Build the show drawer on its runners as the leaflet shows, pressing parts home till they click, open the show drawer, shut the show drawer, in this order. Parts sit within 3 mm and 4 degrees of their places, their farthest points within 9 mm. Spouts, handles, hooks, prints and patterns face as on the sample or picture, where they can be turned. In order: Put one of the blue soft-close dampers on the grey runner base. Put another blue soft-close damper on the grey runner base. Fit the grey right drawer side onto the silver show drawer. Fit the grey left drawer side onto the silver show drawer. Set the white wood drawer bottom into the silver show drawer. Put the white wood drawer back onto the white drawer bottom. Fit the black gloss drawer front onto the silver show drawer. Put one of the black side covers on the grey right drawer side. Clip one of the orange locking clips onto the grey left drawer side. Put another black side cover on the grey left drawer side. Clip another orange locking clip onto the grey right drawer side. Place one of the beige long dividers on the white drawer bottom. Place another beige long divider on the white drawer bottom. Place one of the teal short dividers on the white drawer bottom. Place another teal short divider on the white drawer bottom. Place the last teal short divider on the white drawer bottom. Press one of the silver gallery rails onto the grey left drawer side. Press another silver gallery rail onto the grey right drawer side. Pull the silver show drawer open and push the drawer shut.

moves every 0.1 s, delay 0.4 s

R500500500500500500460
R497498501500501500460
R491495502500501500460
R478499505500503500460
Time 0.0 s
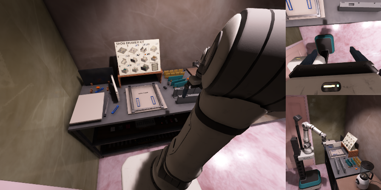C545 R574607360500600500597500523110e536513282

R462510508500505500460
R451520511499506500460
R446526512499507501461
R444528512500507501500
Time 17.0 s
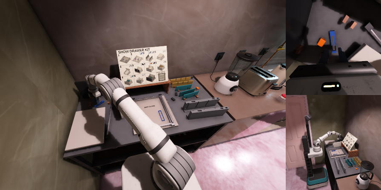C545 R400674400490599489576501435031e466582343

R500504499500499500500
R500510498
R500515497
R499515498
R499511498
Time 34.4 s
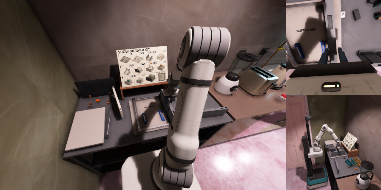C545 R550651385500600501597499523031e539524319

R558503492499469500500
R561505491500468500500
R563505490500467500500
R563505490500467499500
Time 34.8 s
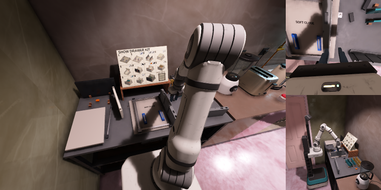C545 R563644383500600501588500548031e545523316

R563505490500467499500
R563505490500467499500
R563505490500467500500
R558507491500468500500
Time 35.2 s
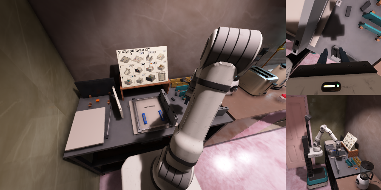C545 R589646379499600500556501583037e557526318

R550510492500471499500
R533513494500479499500
R517514497500488499500
R506509499
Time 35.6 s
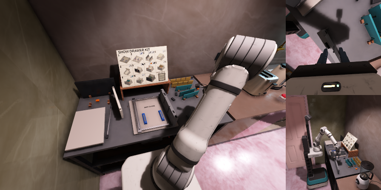C545 R616648375499600500511500599037e571532319

hold
hold
hold
R500507501
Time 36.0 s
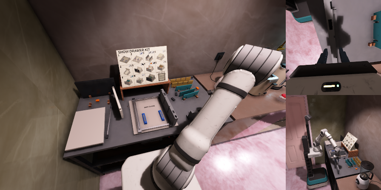C545 R628654373500600499484501599037e577537321

R500514500
R500520500
R500522500
R500519500
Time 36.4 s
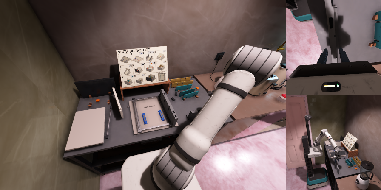C545 R629655374500600500485500599037e578537321

R500513500
R500506500
R500502500
R500500500
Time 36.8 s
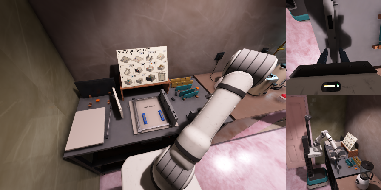C545 R628663373500600499485501599037e580541324

R500500500500499500462
hold
hold
hold
hold
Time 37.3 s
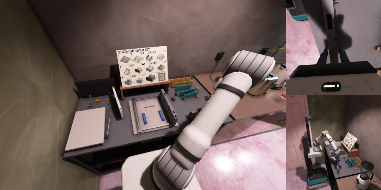C545 R628665374500600499484501599037e581542325

hold
hold
hold
R500490500
